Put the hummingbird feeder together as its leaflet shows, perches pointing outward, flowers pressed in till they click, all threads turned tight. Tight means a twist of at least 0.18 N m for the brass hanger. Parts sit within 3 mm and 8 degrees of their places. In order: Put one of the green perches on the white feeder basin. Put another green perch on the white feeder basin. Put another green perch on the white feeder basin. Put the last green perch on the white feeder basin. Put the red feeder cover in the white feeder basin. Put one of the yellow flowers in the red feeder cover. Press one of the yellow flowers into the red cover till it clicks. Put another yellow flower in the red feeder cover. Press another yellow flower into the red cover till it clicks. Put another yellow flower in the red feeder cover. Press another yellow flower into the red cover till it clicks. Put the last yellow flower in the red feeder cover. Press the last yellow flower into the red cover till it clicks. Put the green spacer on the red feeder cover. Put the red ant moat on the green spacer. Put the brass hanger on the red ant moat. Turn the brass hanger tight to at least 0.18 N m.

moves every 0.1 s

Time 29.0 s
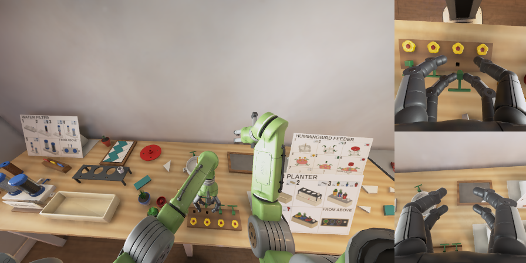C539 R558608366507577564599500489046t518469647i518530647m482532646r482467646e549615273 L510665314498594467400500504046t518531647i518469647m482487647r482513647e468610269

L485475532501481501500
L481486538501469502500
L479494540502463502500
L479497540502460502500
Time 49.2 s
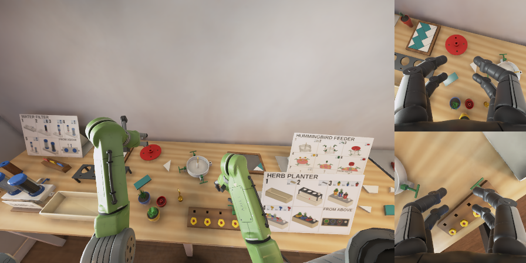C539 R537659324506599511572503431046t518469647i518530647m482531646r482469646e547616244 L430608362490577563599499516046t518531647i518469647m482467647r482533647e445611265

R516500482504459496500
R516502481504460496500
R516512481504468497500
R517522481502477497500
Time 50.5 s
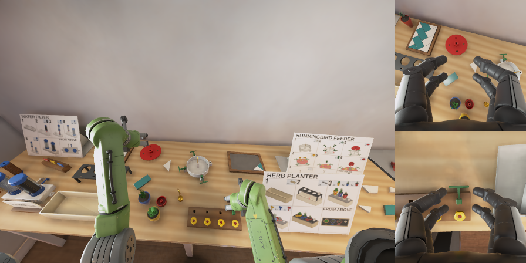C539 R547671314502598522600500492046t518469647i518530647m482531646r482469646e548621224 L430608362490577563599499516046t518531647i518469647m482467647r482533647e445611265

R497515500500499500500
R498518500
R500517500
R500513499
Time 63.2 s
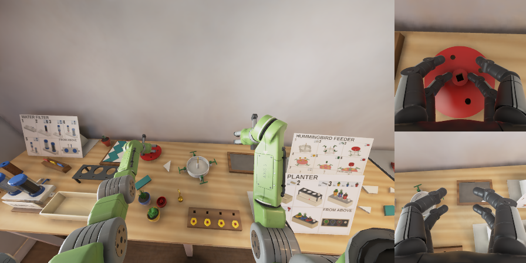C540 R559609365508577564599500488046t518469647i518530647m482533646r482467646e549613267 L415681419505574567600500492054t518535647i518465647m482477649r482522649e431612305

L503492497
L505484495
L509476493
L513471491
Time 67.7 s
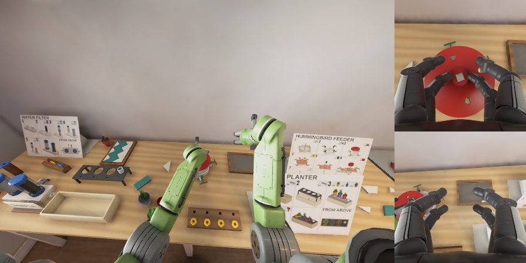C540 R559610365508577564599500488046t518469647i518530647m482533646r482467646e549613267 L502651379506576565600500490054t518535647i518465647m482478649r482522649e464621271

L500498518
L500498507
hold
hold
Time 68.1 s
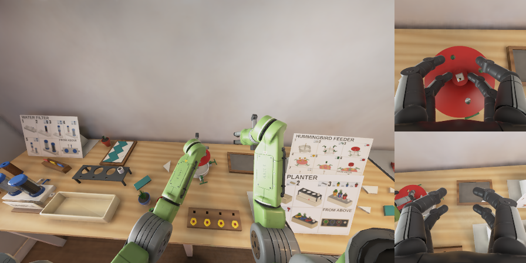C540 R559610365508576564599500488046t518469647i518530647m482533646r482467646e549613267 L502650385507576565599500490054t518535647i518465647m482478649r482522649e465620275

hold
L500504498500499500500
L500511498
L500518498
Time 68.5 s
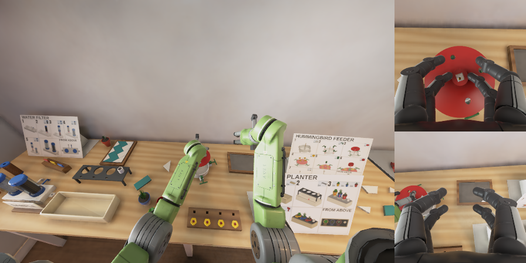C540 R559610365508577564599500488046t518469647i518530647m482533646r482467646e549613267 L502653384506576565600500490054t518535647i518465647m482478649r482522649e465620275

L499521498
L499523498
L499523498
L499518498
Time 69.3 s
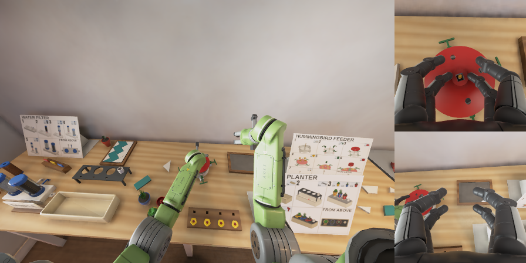C540 R559610365508577564599500488046t518469647i518530647m482533646r482467646e549613267 L502667384506576565600500491054t518535647i518465647m482478649r482522649e465625274

hold
L499500499
L499502499
L499504499
L499505499
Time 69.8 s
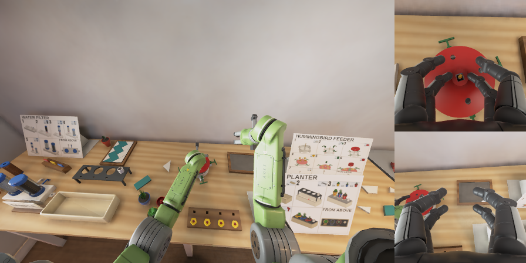C540 R559610365508577564599500488046t518469647i518530647m482533646r482467646e549613267 L502668384506576565600500490054t518535647i518465647m482478649r482522649e465625274

L499505499
L499504498
L499504498
L499505499
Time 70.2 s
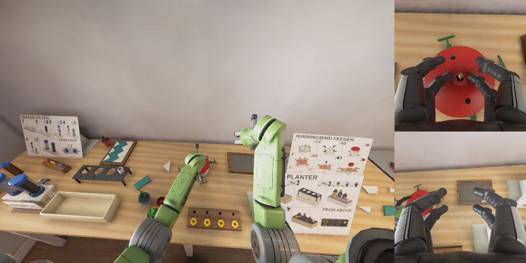C540 R559610365508577564599500488046t518469647i518530647m482533646r482467646e549613267 L502670384507576565600500490054t518535647i518465647m482478649r482522649e465626273

L499505499
L500504499
L500504498
L499504498
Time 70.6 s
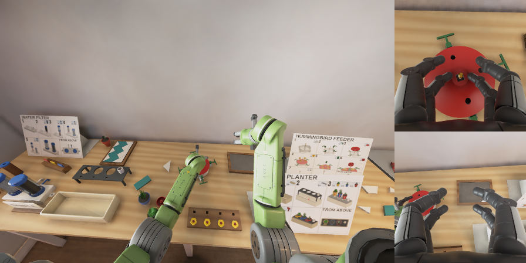C540 R559610365508577564599500488046t518469647i518530647m482533646r482467646e549613267 L502673384506576565600500491054t518535647i518465647m482478649r482522649e465626273

L499504499
L499501499
hold
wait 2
Lm500489500r500511500
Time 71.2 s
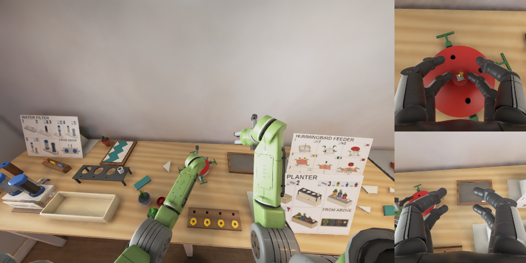C540 R559610365508577564599500488046t518469647i518530647m482533646r482468646e549613267 L502674384506576565600500490054t518535647i518465647m482478649r482523649e464626273

hold
Lm500488500r500512500
Lm500490499r500510499
Lm500495498r500505498
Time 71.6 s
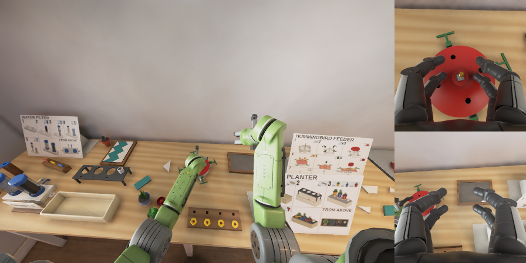C540 R559610365508577564599500488046t518469647i518530647m482533646r482467646e549613267 L502674384506576565600500490054t518535647i518465647m482465649r482536649e465626273

Lm500498498r500502498
hold
hold
hold
R494503494500498500500t500504500i500497500m500496500r500505500e499507500 L500492499e500499501
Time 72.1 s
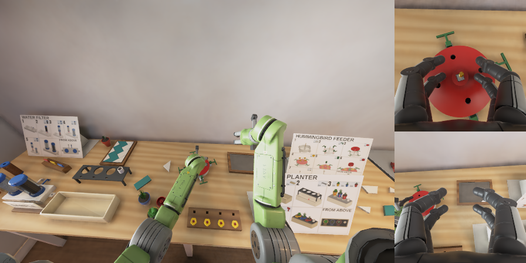C540 R558610365508577564599500488046t518469647i518530647m482533646r482468646e549613267 L502673384506576565600500490054t518535647i518465647m482464647r482536647e464626273

R489508488500496500500 L500483499
R481515480500493500500t500503500m500496500 L499475499
R474519474500491500500t500503499i500495499m500496499r500504499 L498471499
R470524469499490500500t500500499i500499500m500498500r500501500 L497471497
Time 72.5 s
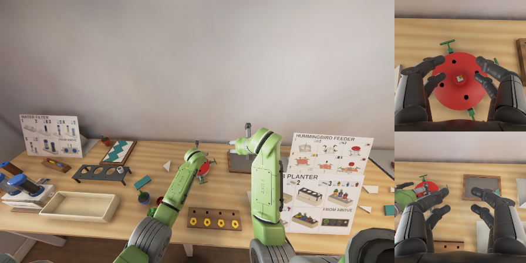C540 R549616356501576564600499499037t518473646i518526646m482528646r482473646e547618259 L502662384507575565600500490054t518535647i518465647m482464647r482536647e465623274

R468525468499489500500t500499500 L495471497
R467527468499488500500t500499501 L493470498
R467527468499488500500i500501500 L491469497
R467527468499488501500 L487464495
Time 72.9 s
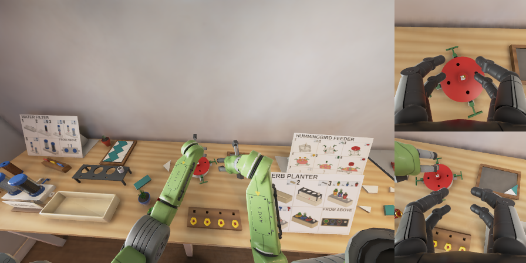C539 R535628343490577563599499516038t518473647i518527647m482528646r482473646e547625243 L499649383507575565600500490054t518535647i518465647m482464647r482536647e464620274

R467527468499488501500 L483457494
R467527467499488500500 L480452493
R467527467499488500500 L478450492
R468526468500489501500 L477450491
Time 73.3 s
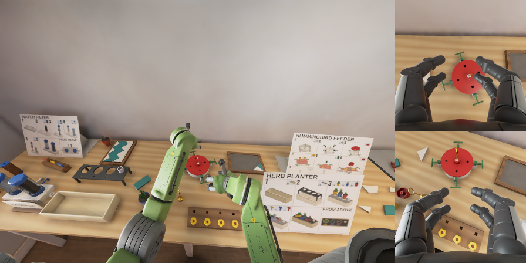C539 R520640329480578560594499533039t518473647i518527646m482528646r482473646e551629229 L490628381507575566600499490054t518535647i518465647m482464647r482536647e461614274

R468527468500489501500 L475451491
R468527468499488500500 L470455490499499500500
R468526468499488500500 L464462488499497500500
R468527468499488501500 L457472485499495500500
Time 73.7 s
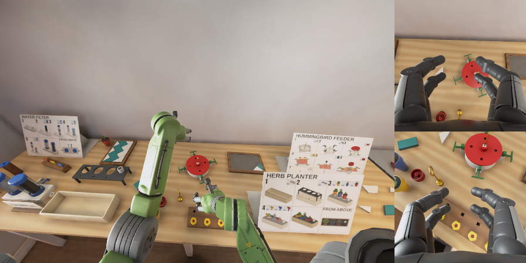C539 R506652316470578555587499549039t518473647i518527646m482528646r482473646e559630220 L476611376505575565600499493054t518535647i518465647m482464647r482536647e458607274

R468528469500489501500 L452481483499494500500
R472530472500492501500 L449490482499493501500
R478529477500494501500 L449497482499492501500
R487525486 L448500482499492500500
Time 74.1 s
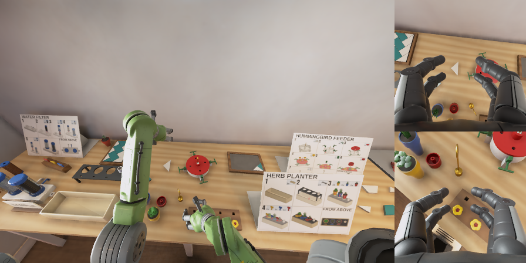C539 R495664306464578551581500558039t518473647i518527646m482528646r482473646e569632220 L454607370499576565600499503054t518535647i518465647m482464647r482536647e451607269

R494519494 L448500482499492500500
R498510498 L451500483499492501500
L456500484499492501500
L466500488499494500500
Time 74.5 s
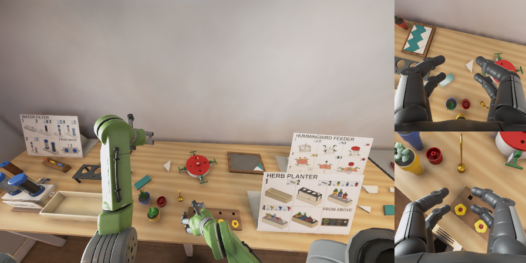C539 R494668305463578551581500558039t518473647i518527646m482528646r482473646e571633220 L434607363491577564599499514054t518535647i518465647m482464647r482536647e446609266

L478499492500496500500
L490500495
L497500498
hold
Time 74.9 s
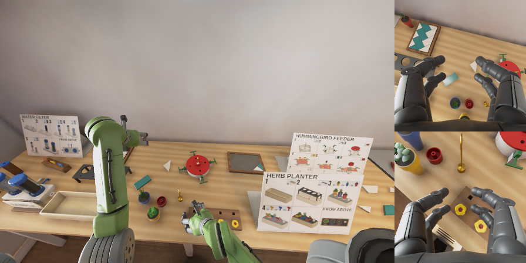C539 R494668305463578551581500558039t518473647i518527646m482528646r482473646e571633220 L430607362490577563599499516054t518535647i518465647m482464647r482536647e445610265

hold
hold
hold
R500505499
R500511498500500499500
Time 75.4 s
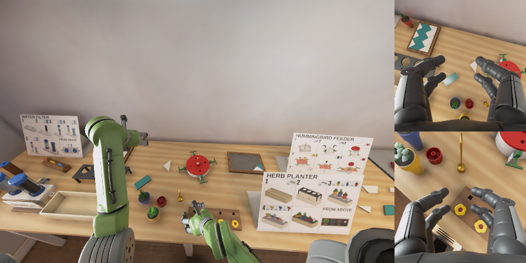C539 R494669305463578551581500558039t518473647i518527646m482528646r482473646e571633220 L430607362490577563599500516054t518535647i518465647m482464647r482536647e445610265

R501516498e501508500 Le500500500
R501518498
R500516499
R500513499
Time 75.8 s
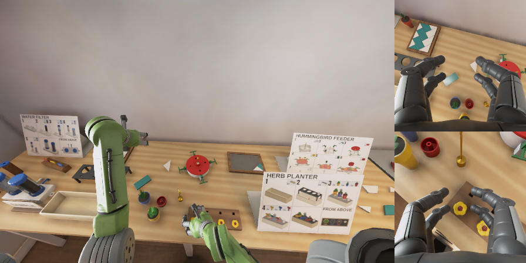C539 R494676305464578551581500558039t518473647i518527646m482528646r482473646e572635219 L430607362490577563599500516054t518535647i518465647m482464647r482536647e445609265

R500507498
R500502498
hold
hold
Rm500493501r500508501
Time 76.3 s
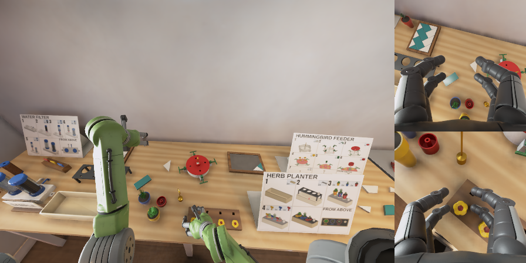C539 R494678304464578551581500558039t518473647i518527646m482527646r482473646e572635219 L430607362490577563599500516054t518535647i518465647m482464647r482536647e445610265

hold
Rm500492501r500508501
Rm500491499r500510499
Rm500490499r500510499
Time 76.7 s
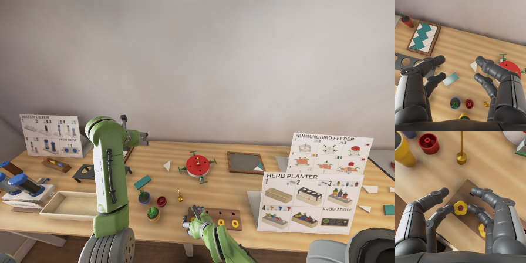C539 R494678304464578551581500558039t518473647i518527646m482521648r482480648e572635219 L430607362490577563599500516054t518535647i518465647m482464647r482536647e445610265

Rm500490499r500511498
Rm500489499r500511498
hold
Rm500489497
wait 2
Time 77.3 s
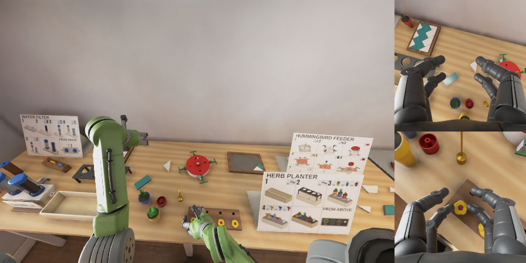C539 R494678304464578551581500558039t518473647i518527646m482520649r482480649e572635219 L430607362490577563599500516054t518535647i518465647m482464647r482536647e445610265

R500493500
R500483500
R500473500e496503504
R499466503500501500500
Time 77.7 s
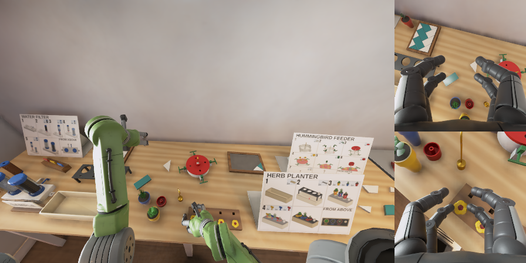C539 R494669305464578551581500558039t518473647i518527646m482520649r482480649e571634220 L430606362490577563599500516054t518535647i518465647m482464647r482536647e445609265

R494462515500503500500
R489460527500505500500
R486463535500507499500 L500500499
R485466540500508499500
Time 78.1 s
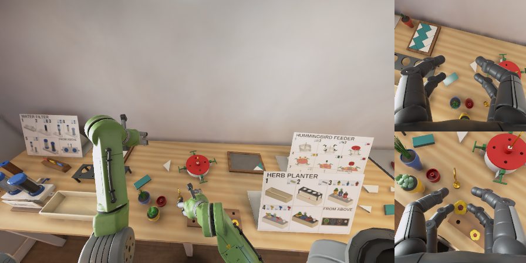C539 R490653317468578554586500551039t518473647i518527646m482520649r482480649e559636230 L430606362490577563599500516054t518535647i518465647m482464647r482536647e445609265

R486469543500509500500
R487473545500509500500
R490478547500510500500
R492482549500510500500
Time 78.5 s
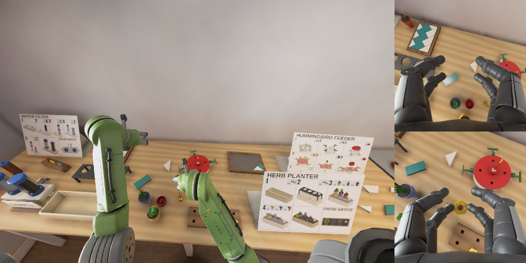C539 R485642338476579557592500539039t518473647i518527646m482520649r482480649e543634249 L430606362490577563599500516054t518535647i518465647m482464647r482536647e445609265

R495487551500510500500
R497492553501511500500
R500498553501512500500
R504502552501511500500
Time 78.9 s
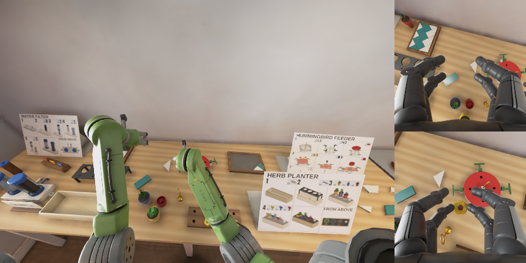C539 R485640361486579559597500523039t518473647i518527646m482520649r482480649e532629266 L430606362490577563599500516054t518535647i518465647m482464647r482536647e445609265

R508508551501511500500
R511513549502512500500
R515519546502512500500
R518525543502511500500
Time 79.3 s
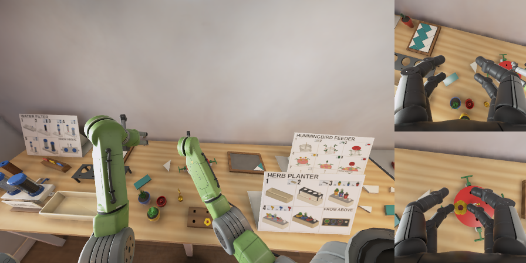C540 R491646383497579561600499506039t518473647i518527646m482520649r482480649e527626279 L430606362490577563599500516054t518535647i518465647m482464647r482536647e445609265

R521530538501510501500
R521533532501509501500
R517533523502507500500
R512532513502505500500
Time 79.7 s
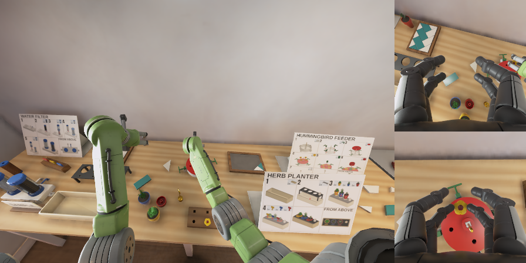C540 R499660395505579562600499493039t518473647i518527646m482520649r482480649e527625287 L430606361490577563599500516054t518535647i518465647m482464647r482536647e445609264

R506527505
R502521500
R500512498
hold
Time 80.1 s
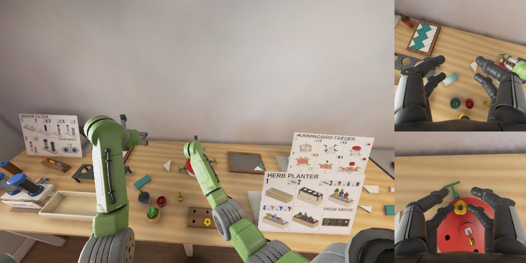C540 R499667397505578562600499492039t518473647i518527646m482520649r482480649e527627287 L430606361490577563599500516054t518535647i518465647m482464647r482536647e445609264

hold
hold
R501500498
R501502498
R500503498
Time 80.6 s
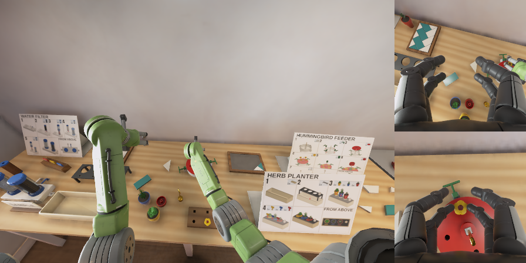C540 R499668396505578562600499492039t518473647i518527646m482520649r482480649e528628287 L430606361490577563599500516054t518535647i518465647m482464647r482536647e445609264

R500504498
R500504498
R501504498
R501504499
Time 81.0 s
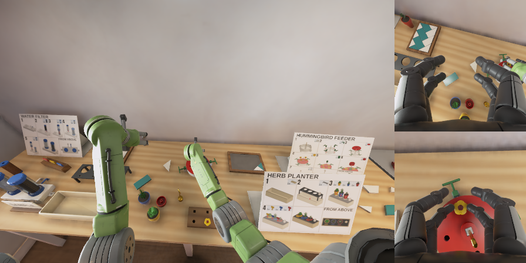C540 R499670396505578562600499492039t518473647i518527646m482520649r482480649e528628286 L430606361490577563599500516054t518535647i518465647m482464647r482536647e445609264

R501504499
R501504499
R501504499
R500503499
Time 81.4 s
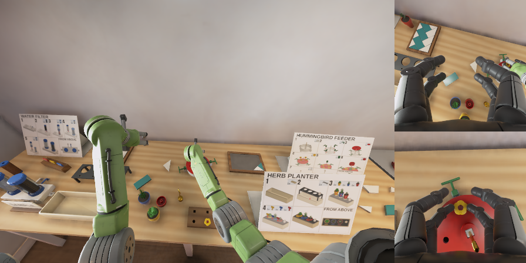C540 R499672396505578563600499492039t518473647i518527646m482520649r482480649e528629286 L430606361490577563599500516054t518535647i518465647m482464647r482536647e445609265

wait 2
R501501499
hold
Rm500510500r500490500
Rr500491500
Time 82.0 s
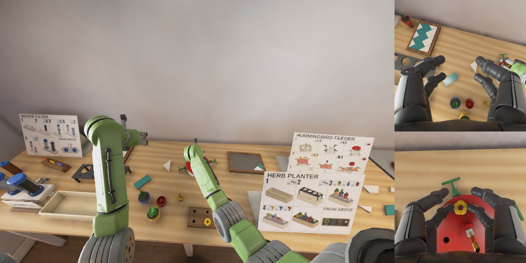C539 R499672396505578562600499492039t518473647i518527646m482523649r482478649e528629286 L430606362490577563599500516054t518535647i518465647m482464647r482536647e445609265

Rm500510500r500491499
Rr500490500
Rm500501500r500489500
Rm500498500
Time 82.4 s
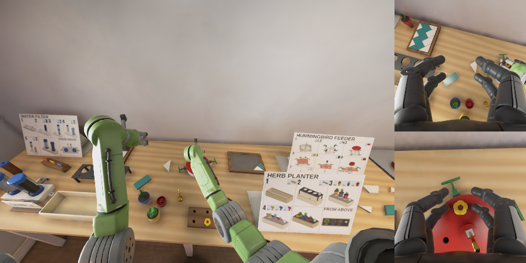C540 R499673396505578562600499492039t518473647i518527646m482530649r482467648e528629286 L430606362490577563599500516054t518535647i518465647m482464647r482536647e445609265

Rm500495500r500496501
Rr500503502
Rm500498500r500508502
Rr500507501
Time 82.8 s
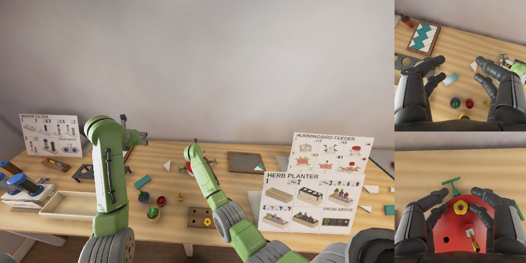C539 R499672396505578563600500492039t518473647i518527646m482526649r482468650e528629286 L430606362490577563599500516054t518535647i518465647m482464647r482536647e445609265

Rm500501500
hold
Rm500501500
R502497499m500501498r500503496e500492501 Le500496499
R502491499r500503495
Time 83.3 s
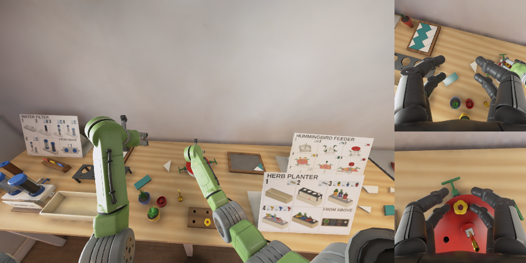C540 R499673396505578562600500492039t518473647i518527646m482527648r482473648e528630286 L430608362490577563599500516054t518535647i518465647m482464647r482536647e445611264

R507488499
R518493497r500499499
R522497497
R516502498r500499501
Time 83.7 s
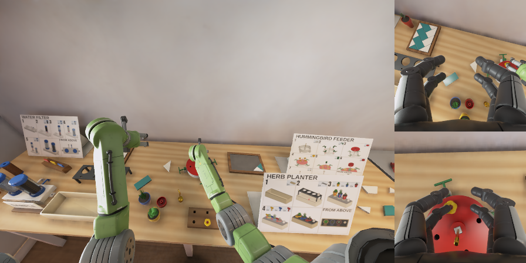C540 R506671395505578562600500492039t518473647i518527646m482527647r482473646e531630284 L430608361490577563599500516054t518535647i518465647m482464647r482536647e445610264

R509505499
R503508499
R501509499
R501512498
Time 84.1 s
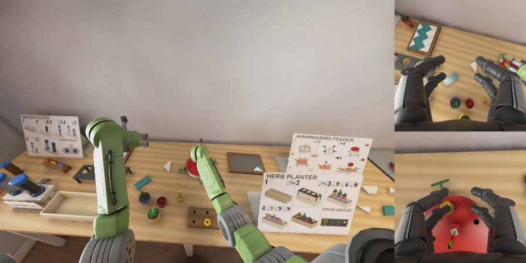C539 R507673396505577563600500492039t518473647i518527646m482527647r482474645e532631285 L430608362490577563599500516054t518535647i518465647m482464647r482536647e445610265

R502513498
R502512498r500498502
R502508498
R502503498r500497503
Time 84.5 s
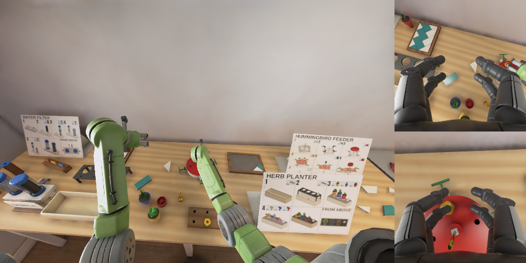C539 R507673396504578563600501492039t518473647i518527646m482527647r482474645e532631285 L430608362490577563599500516054t518535647i518465647m482464647r482536647e445610265

R502498498
R502493499
R501492499r500498502
R500494499r500500499
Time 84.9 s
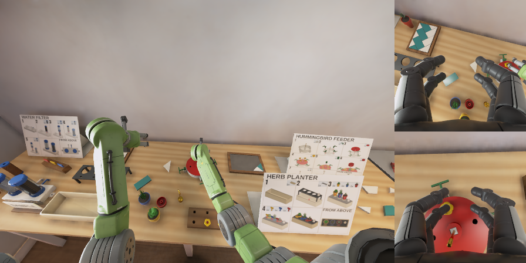C540 R507671395505578562600500492039t518473647i518527646m482527647r482471648e532630284 L430608361490577563599500516054t518535647i518465647m482464647r482536647e445610264

Rr500501499
hold
hold
R501492499 L507503495500503500500t500495500i500505500m500505500r500495500e501505498
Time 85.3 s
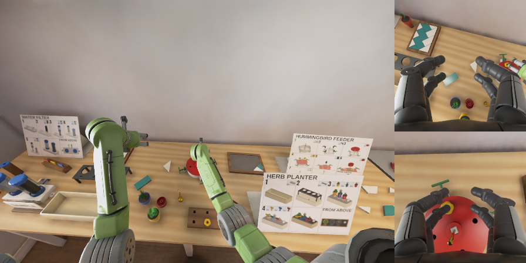C540 R507670395505578562600499492039t518473647i518527646m482527647r482472647e531630284 L430608361490577563599500516054t518535647i518465647m482464647r482536647e445610264

R502483498 L514508491500506500500
R504477497 L523514484500510501500t500495500i500505500m500505500r500495500
R507471496 L530518477500514501500t500496500i500505500m500506500r500494500
R509464494 L536522473499516500500t500493499i500510498m500510498r500490498
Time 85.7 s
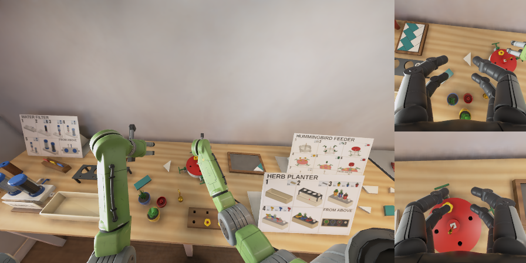C540 R509659394505578563600500492039t518473647i518527646m482527647r482472647e532628284 L441614354500577564600501499041t518528647i518471647m482470647r482530647e447615256

R511458493 L539524473499517499500t500498500i500502500m500503500r500497500
R513454493499501500500 L540525473499518500500
R514451493 L539525474499519500500
R514450492 L539525474499519499500m500499500r500501500
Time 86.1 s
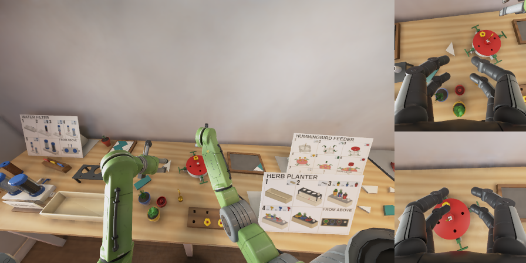C539 R514639391505578562600500492039t518473647i518527646m482527647r482472647e533623285 L458625342517577561596501473038t518527647i518473647m482473647r482527647e448621242

R515449492 L540525473499519500500t500501500
R516448491 L540525473499518500500
R518449490 L540525473499518499500
R524455486 L540525473499519499500
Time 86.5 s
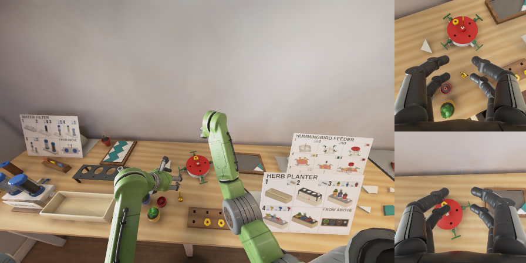C539 R521617387505578562600500492039t518473647i518527646m482527647r482472647e534615288 L475636330532578554586501448039t518528647i518473647m482473647r482527647e448625231

R531463482500501500500 L539525473499519500500
R538473478 L540526473499518500500
R543484476500501500500 L540525473500518500500
R546493474500502500500 L540525473500519499500
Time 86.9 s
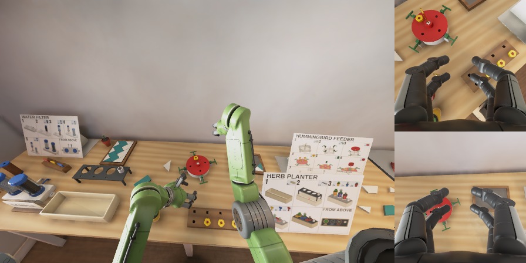C539 R538607377505577563600501491039t518473647i518527646m482527647r482472647e541612284 L492647319544578543569501427039t518528647i518473647m482473647r482527647e444627224

R547498474 L540525474499519499500
R544500475500502499500 L539525474499518500500
R540500477 L538527475499516500500
R529500483 L533529477500513499500
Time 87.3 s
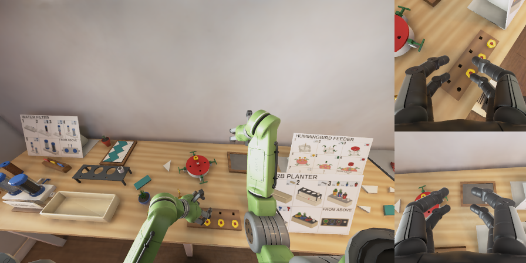C539 R555607367507577564599500489039t518473647i518527646m482527647r482472647e548616276 L508659307553579530549500413039t518528647i518473647m482473647r482527647e439629223

R519500489500501500500 L527530481500509499500
R510500494 L516525488500505499500
R503500497 L506519495
L502510499
